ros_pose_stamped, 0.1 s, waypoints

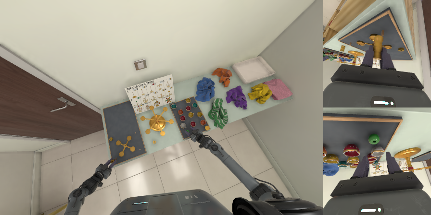R 346 -259 82, 58 33 -74, -49 87 0, 50. L 168 383 90, 57 -34 -75, 51 86 0, 24. Base. Head -6 69. Camera 216 -6 1033, 36 -4 -93, -10 -99 0
right_pose: {position: {x: 0.3458, y: -0.2585, z: 0.0817}, orientation: {x: -0.236, y: 0.903, z: 0.093, w: 0.346}}
right_gripper: {position: 0.0499}
left_pose: {position: {x: 0.1681, y: 0.3827, z: 0.0900}, orientation: {x: 0.247, y: 0.901, z: -0.093, w: 0.343}}
left_gripper: {position: 0.0238}
base: {forward: 0.0000, left: 0.0000, turn_left: 0.000}
head: {pan: -0.101, tilt: 1.200}

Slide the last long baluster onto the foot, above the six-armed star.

right_pose: {position: {x: 0.3463, y: -0.2577, z: 0.0822}, orientation: {x: -0.240, y: 0.902, z: 0.095, w: 0.346}}
left_pose: {position: {x: 0.1773, y: 0.3711, z: 0.1102}, orientation: {x: 0.248, y: 0.900, z: -0.099, w: 0.345}}
left_gripper: {position: 0.0004}
base: {forward: 0.0000, left: 0.0001, turn_left: 0.000}
head: {pan: -0.098, tilt: 1.200}
